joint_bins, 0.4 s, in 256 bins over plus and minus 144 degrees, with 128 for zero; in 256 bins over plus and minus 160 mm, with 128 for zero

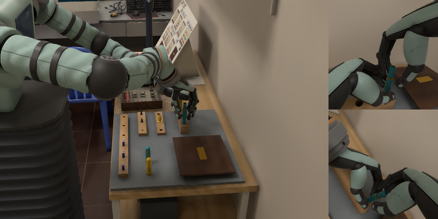R joints 78 41 -80 95 66 -72 88, 550 -62 96, -1 -2 -100, 97 24 -1, 19, tips 12 24 104, 20 56 105, 5 54 105. L joints 49 27 -55 83 42 -30 92, 551 -57 66, 0 -82 -57, -100 1 0, 18, tips 12 -24 105, 20 -56 106, 5 -55 106. Torso joints 285. Base. Camera 391 -1082 661, 8 87 -48, 100 -9 0

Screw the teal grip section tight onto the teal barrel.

126 130 131 118 159 145 57 60 128 128 128 128 128 128 128 128 128 128 128 128 128 128 128 128 57 128 128 128 128 129 128 128 128 128 128 128 128 128
